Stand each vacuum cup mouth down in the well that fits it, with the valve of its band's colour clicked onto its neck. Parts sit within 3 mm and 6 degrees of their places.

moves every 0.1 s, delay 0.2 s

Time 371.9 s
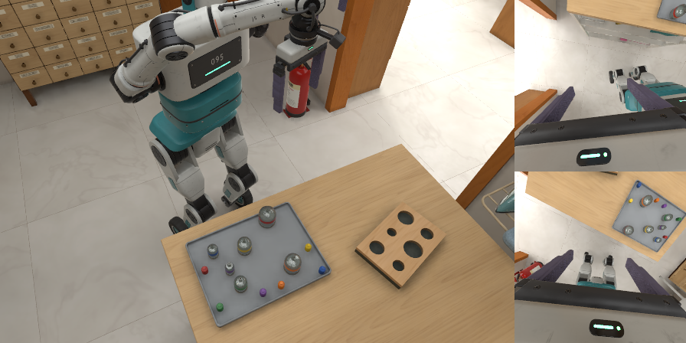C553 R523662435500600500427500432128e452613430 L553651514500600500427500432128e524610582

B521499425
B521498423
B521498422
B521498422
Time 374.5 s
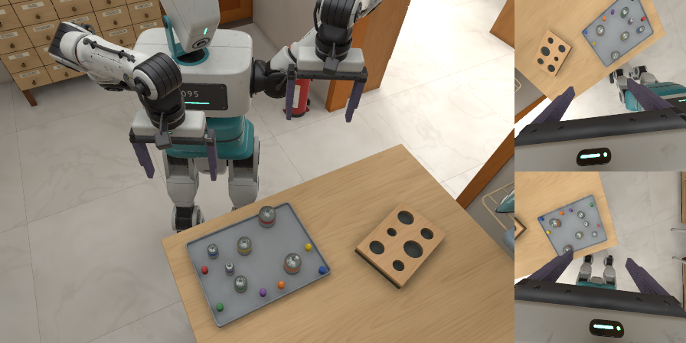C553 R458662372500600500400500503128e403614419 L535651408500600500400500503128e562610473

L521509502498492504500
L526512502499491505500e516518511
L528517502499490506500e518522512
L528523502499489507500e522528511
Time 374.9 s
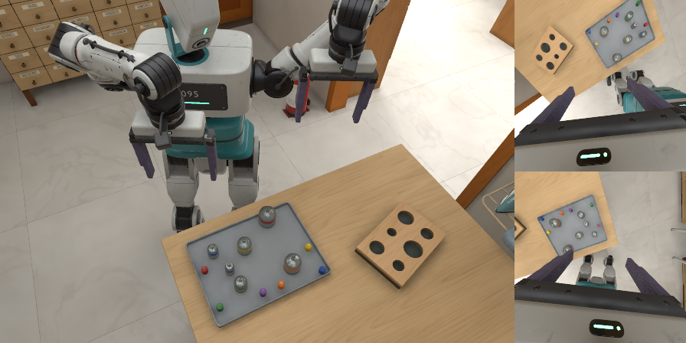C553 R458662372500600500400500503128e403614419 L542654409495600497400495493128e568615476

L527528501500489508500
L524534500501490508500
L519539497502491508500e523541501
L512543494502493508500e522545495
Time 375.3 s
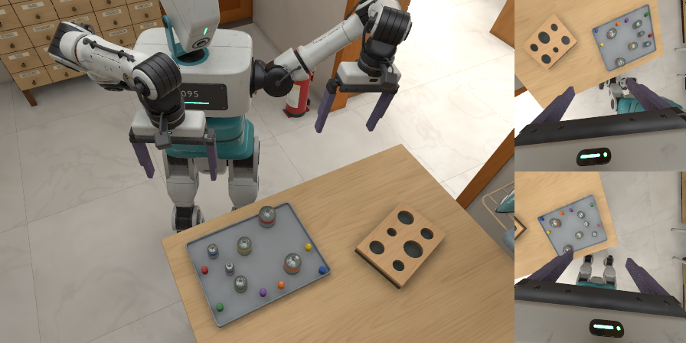C553 R458662372500600500400500503128e403613419 L554663409484599494404483477128e577628481

L503546490503495508500e519546489
L494547487504498507500e516546481
L486546483504500505500e512543474
L477544481504502503500e508538468
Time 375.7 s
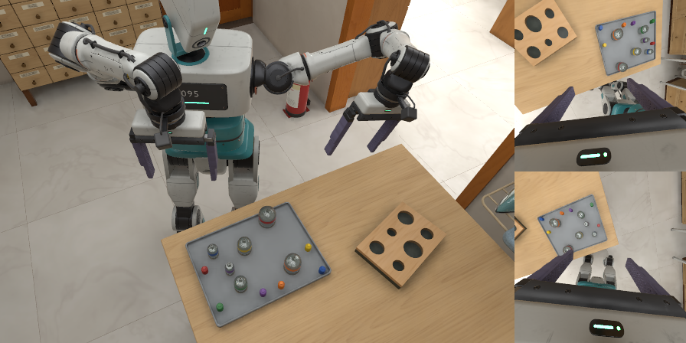C553 R458662372500600500400500503128e403613419 L559683407471596495410471466128e587648479

L470540480504505501500e505535462
L465534478503507499500e500531458
Re499499500 L462529478502508498500e495524456
L461524480500509496500e492515457
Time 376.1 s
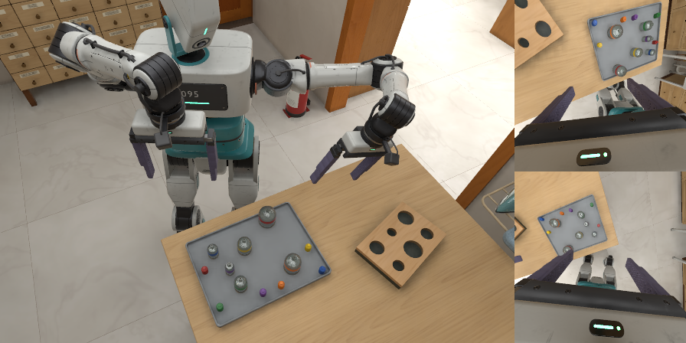C553 R458662372500600500400500503128e403614419 L550702398466594502411468468128e591665465

L462519482498510493500e490507458
L464516484498510492500e487502459
L468511485497509491500e485498461
L472508488496508491500e486494468
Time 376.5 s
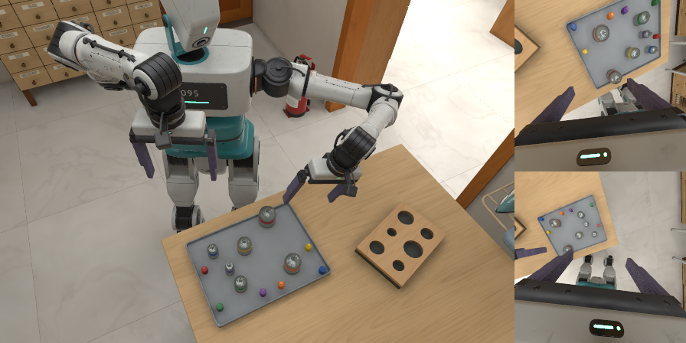C553 R458662372500600500400500503128e402613419 L533714389473596508405475480128e588673445

L476506490495508491500e486491472
L481504491496507492500e487491476
Re499500500 L485503492496505493500e488490481
L489502494496504494500e490491486
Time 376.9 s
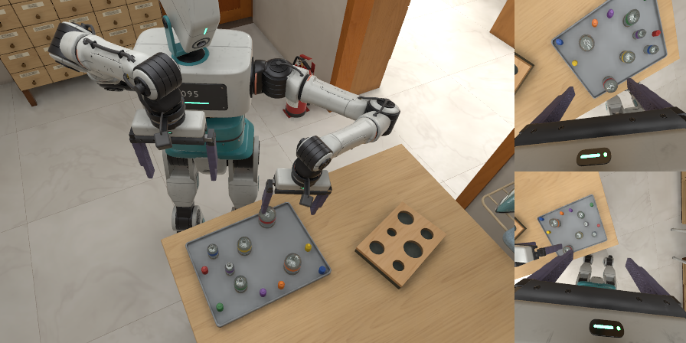C553 R458662372500600500400500503128e403613419 L520718383488599505401489494128e581671429

L492501496497503495500e492494489
L495500497498502497500e494494493
hold
L499500499
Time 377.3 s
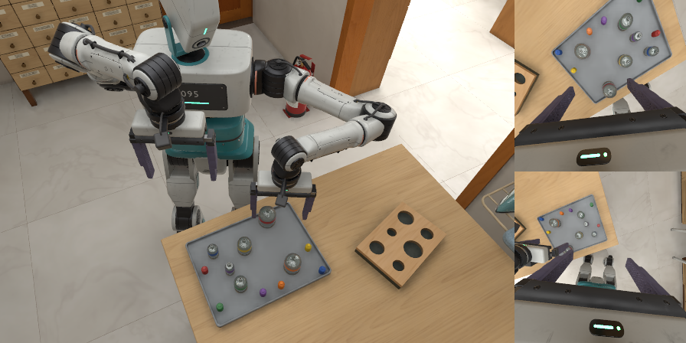C553 R458662372500600500400500503128e403613418 L515718380499600501400499501128e576667422

hold
L500500500
hold
R496500500 L498501497500499500460
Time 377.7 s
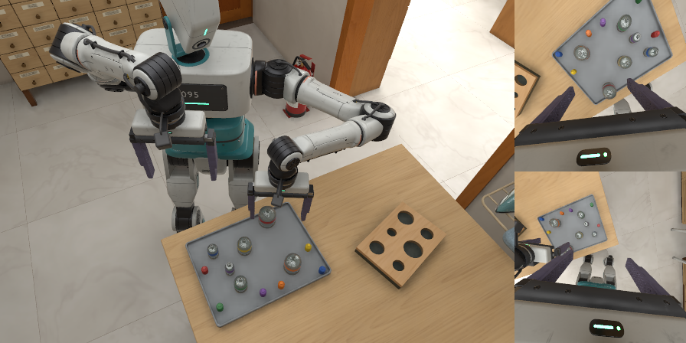C553 R458662372500600500400500503128e403614419 L514719380500600500400500502128e575666421

R487500501 L492504490500496500460
R474500501 L485506481500491500460
R461500501e463491506 L479508473500486500460
R452500501e457492509 L475510468500483500460
R448500502e456496510 L474511467500481500460
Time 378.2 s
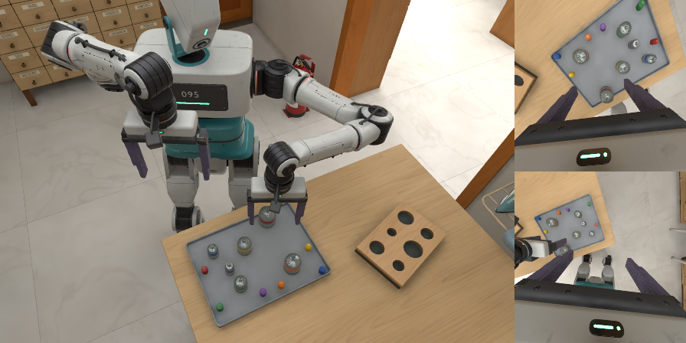C553 R452662372500600500400500503128e396613419 L511720375500600500400500495102e572667417

R448500502e458500511 L474511466499481499460
R448499502e460502512 L475511466499482500469
R450499503e463504511 L475511467499482500500
R454500502e468505511 L474510467499481500500
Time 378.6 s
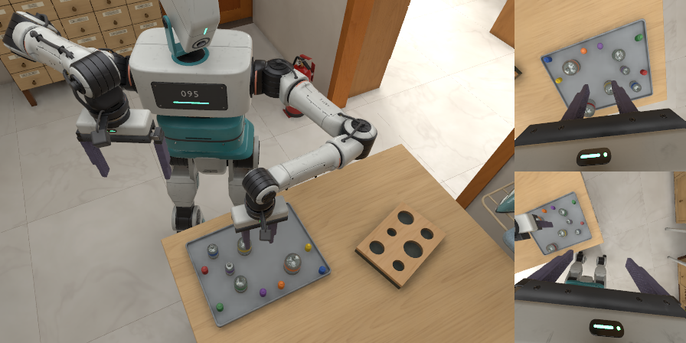C553 R430662372501600500400501503128e377611423 L500725361500600501405501468047e559667405

R462500502e476505510 L474510466499481500500
R474500501 L475511466499481500500
R485500500 L475511467498482500500
R494500500 L476510467498482500500
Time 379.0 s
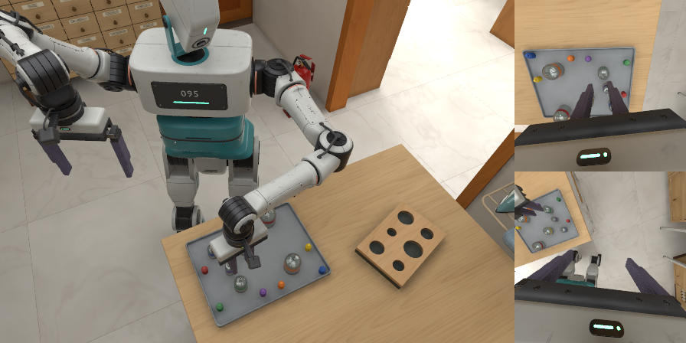C553 R410662373501600500400501503128e362613428 L489729346501600501418501442034e543668396

L479509471499484500500
L484506479499490500500
L491504487498495500500
L496501494
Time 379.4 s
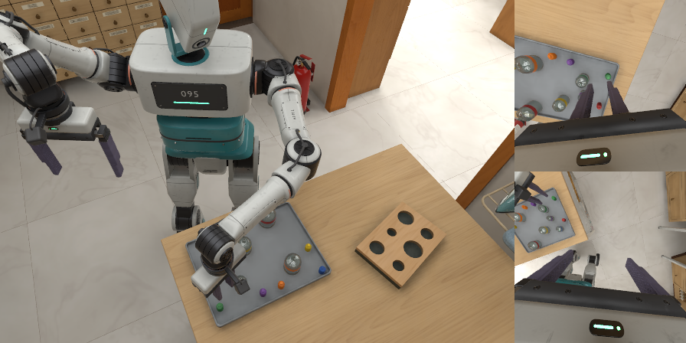C553 R406662373500600500400500503128e359614429 L478734332501600501437501423034e524670391

L499500498
R500500500
hold
L500503499
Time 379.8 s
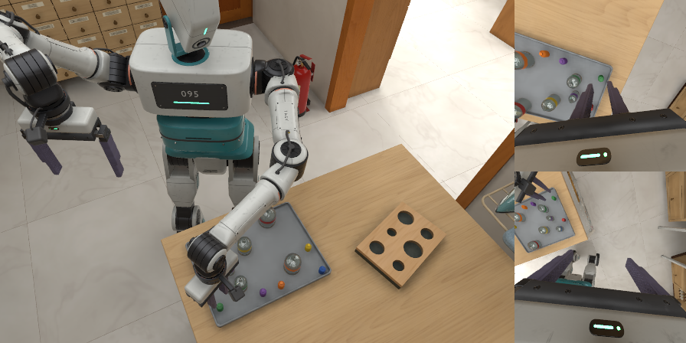C553 R406662373500600500400500503128e360614429 L476735329501600500440500420034e518670390

L500510498
L500520498
L500529499
L500531500
